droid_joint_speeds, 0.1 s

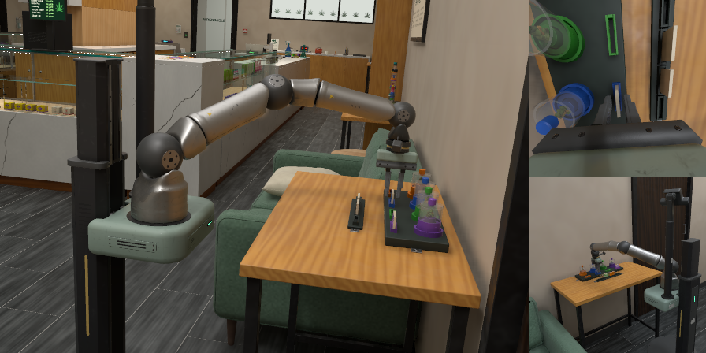R joints 127 -63 124 59 44 80 -85, 630 301 59, 0 -9 -100, -100 -3 0, 22. Torso joints 438. Base. Camera 588 -1315 488, -20 95 -25, 97 22 6

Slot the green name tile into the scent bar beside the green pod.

[-0.09, 0.17, -0.08, 0.12, -0.06, 0.08, -0.03, 0.80, 0.000, 0.000, 0.000, 0.00]
